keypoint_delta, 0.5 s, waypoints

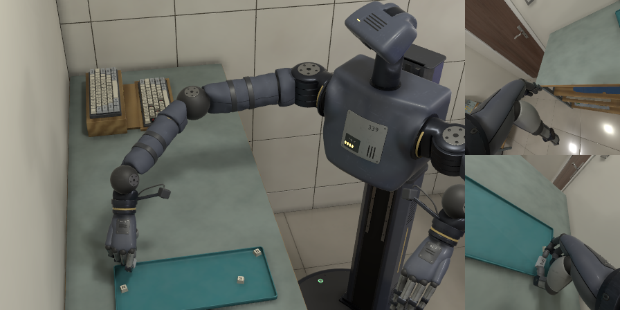R -254 1248 1176, 0 100 0, -2 0 -100, 10, tips 18 29 107, 18 64 108, 7 44 64, -10 41 57, -21 41 52. L 380 1062 921, 0 100 0, 68 0 74, 96, tips 15 12 123, 21 -106 124, 4 -106 125, -13 -107 122, -28 -104 102. Base. Camera 1284, 0 61 80, 100 -1 0

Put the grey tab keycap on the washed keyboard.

R509478588508500489494500513t500505497i501493497m500501500r499501499l500501499 L500499501500501500500501500 B500500500
